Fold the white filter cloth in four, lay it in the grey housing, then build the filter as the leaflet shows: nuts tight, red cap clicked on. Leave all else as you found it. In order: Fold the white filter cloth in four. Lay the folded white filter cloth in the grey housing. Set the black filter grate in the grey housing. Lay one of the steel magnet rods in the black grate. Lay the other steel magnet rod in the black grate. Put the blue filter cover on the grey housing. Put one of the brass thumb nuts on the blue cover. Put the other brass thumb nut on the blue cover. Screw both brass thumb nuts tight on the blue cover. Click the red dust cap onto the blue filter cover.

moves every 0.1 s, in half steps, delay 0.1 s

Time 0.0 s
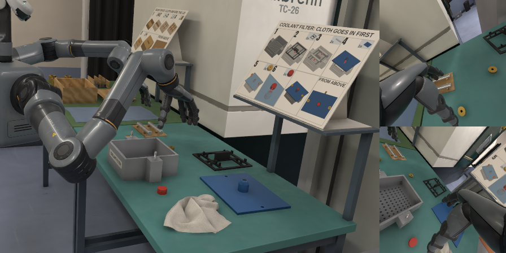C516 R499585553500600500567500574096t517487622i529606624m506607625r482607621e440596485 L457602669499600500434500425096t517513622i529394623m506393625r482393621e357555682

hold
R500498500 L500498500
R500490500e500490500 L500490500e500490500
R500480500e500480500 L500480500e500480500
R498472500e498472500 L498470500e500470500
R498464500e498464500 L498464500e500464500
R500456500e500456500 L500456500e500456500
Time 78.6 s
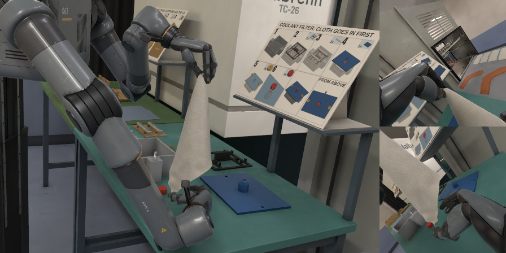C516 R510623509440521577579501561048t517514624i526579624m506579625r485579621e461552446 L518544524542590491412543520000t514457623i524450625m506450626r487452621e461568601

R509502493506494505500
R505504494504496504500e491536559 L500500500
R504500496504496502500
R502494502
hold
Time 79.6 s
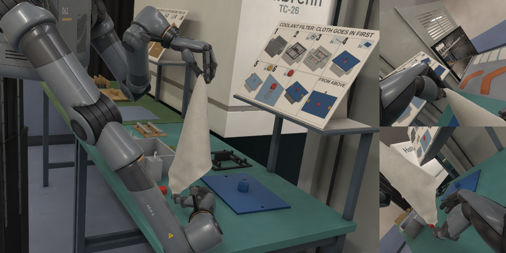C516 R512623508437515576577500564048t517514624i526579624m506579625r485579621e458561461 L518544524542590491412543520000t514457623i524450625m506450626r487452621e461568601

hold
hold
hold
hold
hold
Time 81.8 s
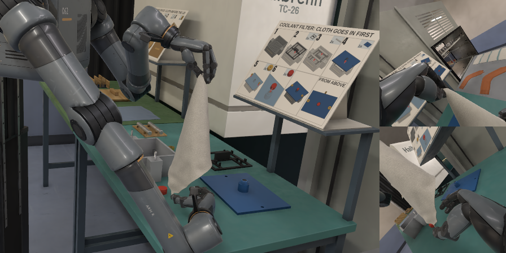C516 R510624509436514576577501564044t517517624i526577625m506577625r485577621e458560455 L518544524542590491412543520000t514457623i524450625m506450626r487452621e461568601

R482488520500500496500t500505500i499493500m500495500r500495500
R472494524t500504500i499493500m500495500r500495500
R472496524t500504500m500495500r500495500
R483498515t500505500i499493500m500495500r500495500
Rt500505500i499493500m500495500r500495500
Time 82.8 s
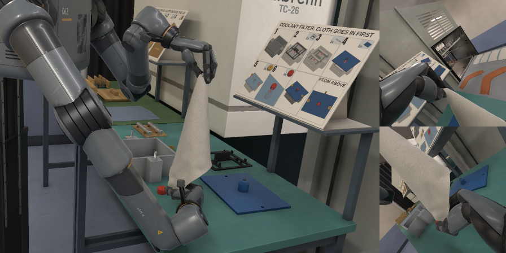C516 R504622515437516576577500564012t517531624i524557626m506561625r486562621e456556445 L518544524542590491412543520000t514457623i524450625m506450626r487452621e461568601

Rt500506500m500494500r500495500
Rt500506500i499494499m500494500r500495500
Rt500506500m500494500r500495500
Rt500507499m500494499r500495500
Rt500508499m500495499r500495500
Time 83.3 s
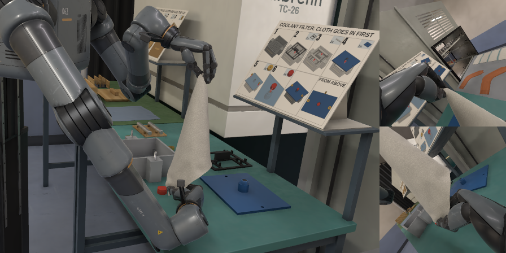C516 R504622515437516576577500564000t517537625i524551625m506553625r487555621e456556445 L518544524542590491412543520000t514457623i524450625m506450626r487452621e461568601

Rt501508498m500498499r501494500
Rt502520493i499488496m500494497
Rt504532485i498480491m500490494
Rt506537480i498476488m500488493
Rt506536481i498477489
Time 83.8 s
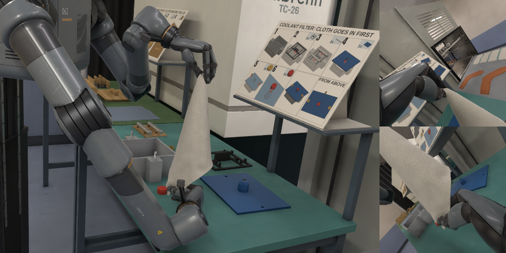C516 R504622515437516576577500564000t516541624i524551625m506551625r487547621e456557445 L518544524542590491412543520000t514457623i524450625m506450626r487452621e461568601

hold
hold
hold
hold
hold
Le513488511
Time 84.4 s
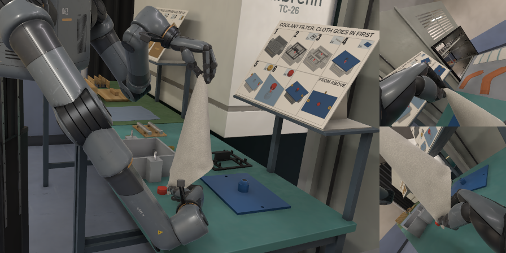C516 R504622515437516576577500564000t515541624i524551625m506551625r487547621e456557445 L518544524542590491412543520000t514457623i524450625m506450626r487452621e461568601

Le528470528
Le537456539
Le537450541
Le531456534
hold
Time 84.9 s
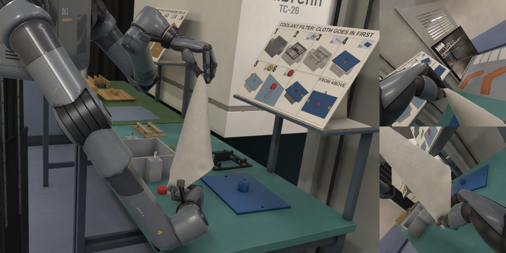C516 R504622515437516576577500564000t515541624i524551625m506551625r487547621e456557444 L518544524542590491412543520000t514457623i524450625m506450626r487452621e469558610

hold
hold
hold
hold
hold
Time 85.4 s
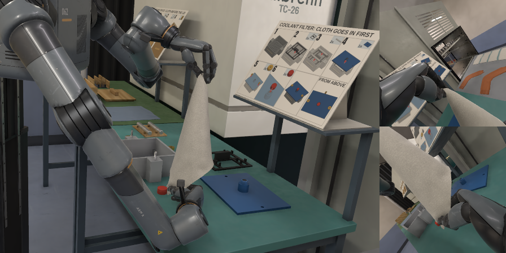C516 R504622515437516576577500564000t515541624i524551625m506551625r487547621e456557444 L518544524542590491412543520000t514457623i524450625m506450626r487452621e470557611

hold
hold
hold
hold
hold
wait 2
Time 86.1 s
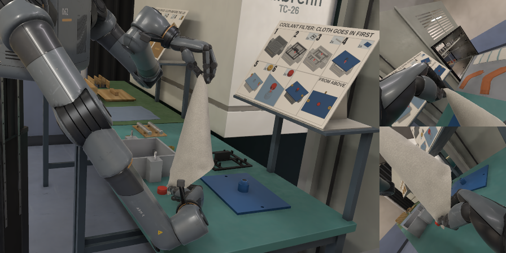C516 R504622515437516576577500564000t515541624i524551625m506551625r487547621e456557444 L518544524542590491412543520000t514457623i524450625m506450626r487452621e470557611

hold
hold
R513478491493500493500 L499510512496496504500
R527454484487502483500 L500522526491494507500
R536436477480504478500 L499530536487494509500e455514542
R538428477478506476500 L497534540485492509500e448512546
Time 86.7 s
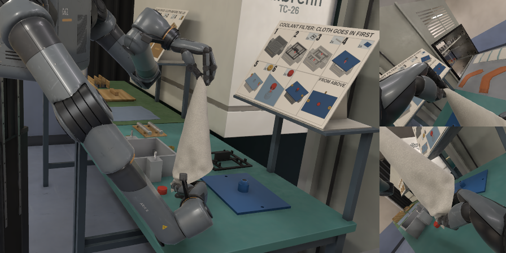C516 R508616512439526575577498564000t515541624i524551625m506551625r487547621e457548435 L518547527539591488410540516000t514457623i524450625m506450626r487452621e464560616

R542424475478506474500 L498536544483492511500
R542426475478504472500 L498538544483492511500
R542426475478504472500 L499538542485490511500
R542426475478506474500 L499538542485490511500
R542426475478506474500 L499538542485492511500e425522518
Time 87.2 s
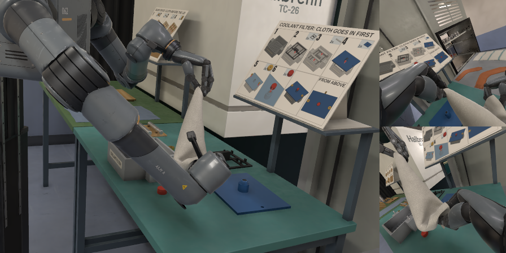C516 R519599506451553570579493561000t515541624i524551625m506551625r487547621e457532424 L517556537531592478406533504000t514457623i524450625m506450626r487452621e451562625

R540426477478504474500 L497538542485492511500e416532505
R537426481478504474500 L497538542483492509500e420524504
R533428485478504472500 L497540538481492510500
R526430494478504472500 L497546532479494512500
R516430505480504472500 L494550525477496510500t508466482
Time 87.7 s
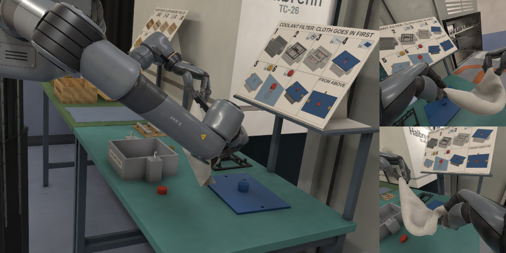C516 R530581500471576557579485560000t515541624i524551625m506551625r487547621e455514417 L516567548524591465403523493000t514457623i524450625m506450626r487452621e431567628

R503432518481502469500 L491554515475498510500
R492432531483502467500 L491558507471502508500
R481436544485500469500 L490562497466504507500
R474442552488500471500 L487564491466506507500
R470444557490500471500 L489564487466506507500
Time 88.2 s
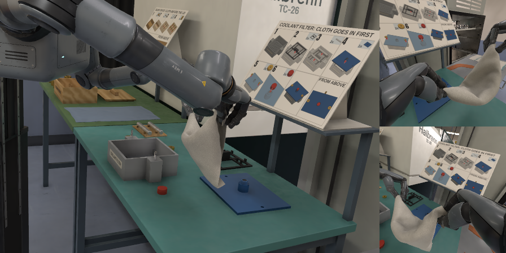C516 R531563505496590543575474561000t515542624i524551625m506551625r487547621e452500415 L514581550515580442401511489000t514457623i524450625m506450626r487452621e413567629

R467446559490498471500 L489566483464508507500
R467446561490498471500 L486564481464508507500
R469448559490498473500 L489562483466506507500
R472456548490498477500 L491552487472506504500
R479468536493500483500 L493540491478504504500
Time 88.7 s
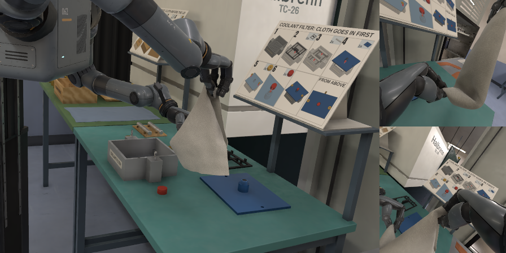C516 R523547522523591534564460566000t515542623i524551625m506551625r487547621e452477422 L510600544505556418400501495000t514457623i524450625m506449626r487452621e408566631

R489484519 L496522494488502503500
R496496504498500498500
hold
hold
hold
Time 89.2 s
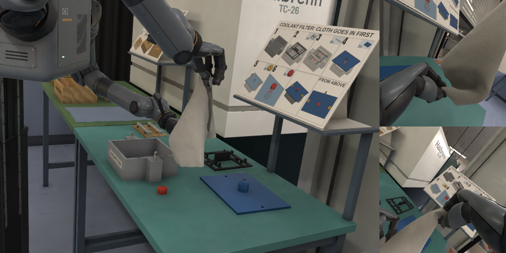C516 R521544525528591531562458567000t515542623i524551625m506551625r487547621e452472425 L509603543503550414400500496000t514457623i524450625m506449626r487452621e409565632

R500498502
hold
L500498502t508468483i498520490m500512493r500499500
L496494506t505486494i500503499m500497499r499487502
L491488513t502521502i502477503m500474501r497469503
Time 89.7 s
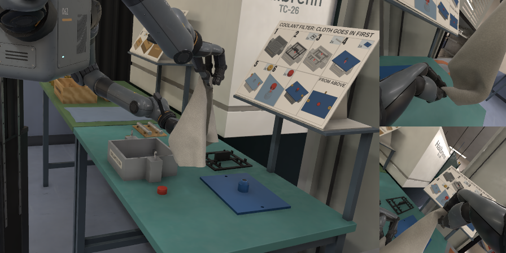C516 R521544525528591531562458567000t515542623i524551625m506551625r487547621e452472425 L509603544503550414400500496000t514457623i524450625m506449626r487451621e409564632

L488484521t501536502i504458501m500460500r496460500
L486480525t504544500i503464499m500466498r497472498
L482478530t502529498i502482497m500482497
L482476532t501513498i501492498m500493498r499493498
L482476530500502500500
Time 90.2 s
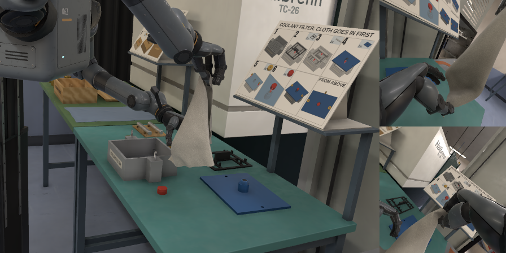C516 R521544525528591531562458567000t515542623i524551625m506551625r487547621e452472425 L505598550503550414400499496071t517498624i527412625m506409625r484411622e405557639

L484478527
L486480525r500499500
L488484523
L489486517
L493490511
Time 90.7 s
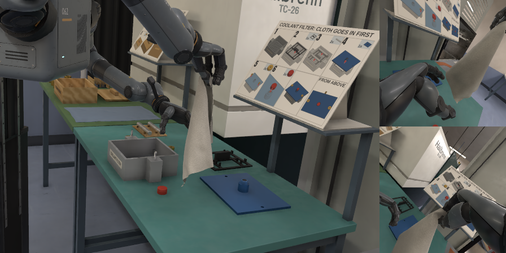C516 R521544525528591531562458567000t515542623i524551625m506551625r487547621e452472425 L501593557503550414400499497076t517500623i528407625m506407624r483407621e403547646

L496496504
hold
hold
hold
hold
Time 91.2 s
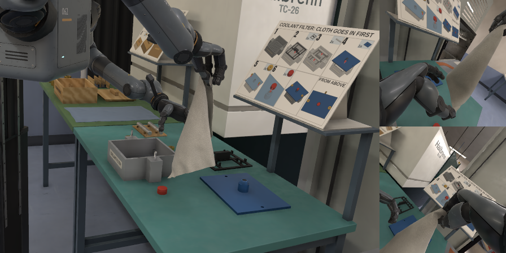C516 R521544525528591531562458567000t515542623i524551625m506551625r487547621e452472425 L501592558503550414400499497076t517500623i528407625m506407624r483407621e403546646

hold
hold
hold
hold
hold
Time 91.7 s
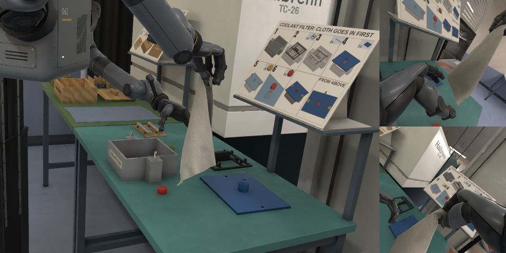C516 R521544525528591531562458567000t515542623i524551625m506551625r487547621e452472425 L501592558503550414400499497076t517500623i528407625m506407624r483407621e403546646

hold
hold
hold
hold
hold
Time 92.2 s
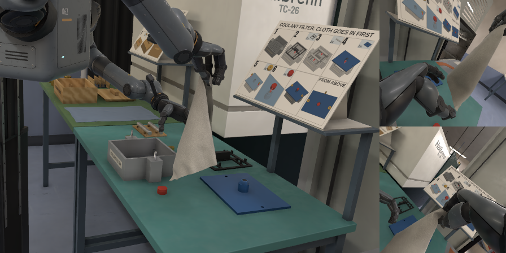C516 R521544525528591531562458567000t515542623i524551625m506551625r487547621e452472425 L501592558503550414400499497076t517500623i528407625m506407624r483407621e403546646

hold
hold
hold
hold
hold
